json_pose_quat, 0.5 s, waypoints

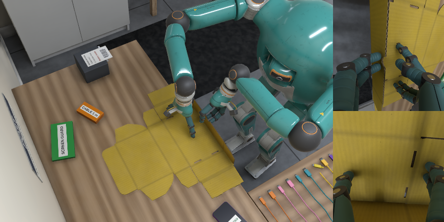R 552 -84 16, 0 0 -100, -1 -100 0, 126, tips 0 -75 146, 12 74 146, -12 74 146. L 489 -13 70, 44 -6 -89, 89 -11 45, 25, tips 0 21 145, 12 -21 147, -12 -21 147. Base. Camera 1042 441 1199, -33 -43 -84, -81 59 2
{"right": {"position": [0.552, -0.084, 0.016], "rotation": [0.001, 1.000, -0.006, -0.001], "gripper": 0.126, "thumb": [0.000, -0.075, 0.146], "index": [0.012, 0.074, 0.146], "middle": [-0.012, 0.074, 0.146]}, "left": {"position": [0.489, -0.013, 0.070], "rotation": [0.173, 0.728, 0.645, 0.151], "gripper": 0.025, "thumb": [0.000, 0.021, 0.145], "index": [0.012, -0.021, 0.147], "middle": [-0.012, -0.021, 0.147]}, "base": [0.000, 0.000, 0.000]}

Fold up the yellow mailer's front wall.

{"right": {"position": [0.550, -0.086, 0.006], "rotation": [0.000, 1.000, -0.006, -0.008], "thumb": [0.000, -0.075, 0.145], "index": [0.012, 0.071, 0.148], "middle": [-0.012, 0.075, 0.146]}, "left": {"position": [0.496, -0.013, 0.072], "rotation": [0.176, 0.728, 0.645, 0.153], "gripper": 0.009, "thumb": [0.000, 0.020, 0.145], "index": [0.012, -0.015, 0.145], "middle": [-0.012, -0.014, 0.145]}}
